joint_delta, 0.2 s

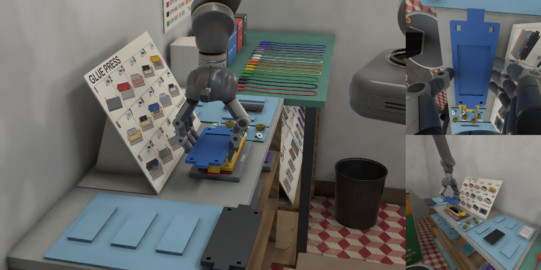R joints -14 30 16 124 -25 32 17, 445 212 98, 0 1 -100, 95 31 1, 74, tips 0 -51 176, 30 46 178, 0 46 178, -30 47 178. Torso joints 853. Base. Camera -162 1225 616, 49 -78 -39, -85 -52 -1

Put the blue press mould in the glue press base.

R558492495511497499443485t500521497i500489499m500489499r500489499 B500500500
